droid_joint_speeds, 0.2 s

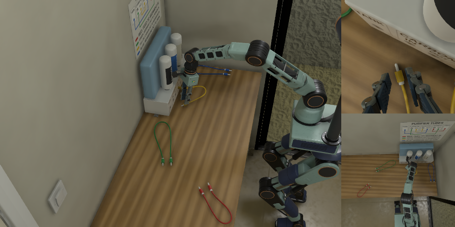R joints -10 47 -26 74 32 59 -65, 670 -24 51, 15 12 -98, 66 -75 1, 30. Torso joints 272. Base. Camera 265 1442 1472, 23 -67 -71, -96 -26 -6

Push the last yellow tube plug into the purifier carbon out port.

[0.06, -0.29, -0.04, 0.24, 0.24, -0.02, -0.28, 0.78, 0.001, 0.000, 0.000, 0.00]
